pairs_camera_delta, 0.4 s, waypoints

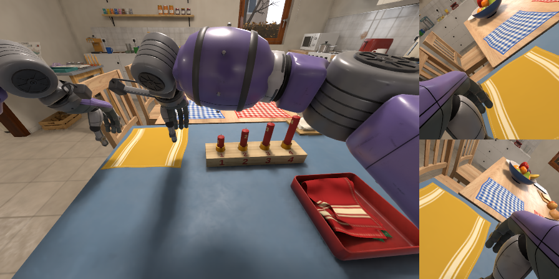R -102 -25 437, 0 81 58, -3 -58 81, 51, tips 15 14 125, 21 80 126, 4 80 126, -13 80 121. L -297 -14 435, 0 82 57, 3 57 -82, 51, tips 14 -14 125, 21 -80 125, 4 -80 126, -13 -81 122. Base. Camera 335, 0 -82 -57

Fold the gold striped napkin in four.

R: position x=-15 y=-11 z=+53 rotation rx=+0.2 ry=+0.0 rz=+0.1 grip=+1 thumb thumb_x=+0 thumb_y=+0 thumb_z=+0 index index_x=+0 index_y=+0 index_z=+0 middle middle_x=+0 middle_y=+0 middle_z=+0 ring ring_x=+0 ring_y=+0 ring_z=+0 | L: position x=-4 y=-17 z=+52 rotation rx=+0.1 ry=+0.0 rz=+0.0 grip=+1 thumb thumb_x=+0 thumb_y=+0 thumb_z=+0 index index_x=+0 index_y=+0 index_z=+0 middle middle_x=+0 middle_y=+0 middle_z=+0 ring ring_x=+0 ring_y=+0 ring_z=+0
